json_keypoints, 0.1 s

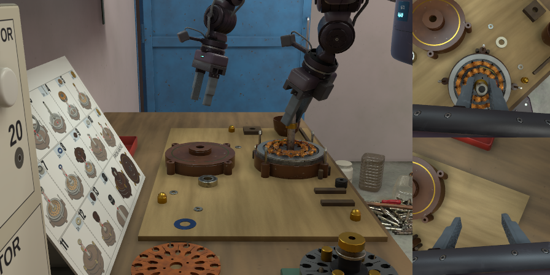R 570 -213 962, 24 11 -96, 42 -91 0, 68. L 369 -3 963, 31 -31 -90, -71 -70 0, 24. Base. Camera 552 954 1214, 0 -96 -29, -100 0 0
{"right": {"points": [541.7, -226.3, 1078.0, 551.7, -172.8, 962.3, 589.0, -252.9, 962.2]}, "left": {"points": [332.1, 34.2, 1071.1, 353.4, -18.3, 963.1, 384.3, 12.4, 963.1]}, "base": [0.0, 0.0, 0.000]}

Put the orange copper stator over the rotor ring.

{"right": {"points": [541.6, -226.3, 1078.1, 551.6, -172.8, 962.4, 588.9, -252.9, 962.3]}, "left": {"points": [331.5, 35.0, 1044.4, 355.7, -15.1, 936.6, 381.2, 10.1, 936.5]}}
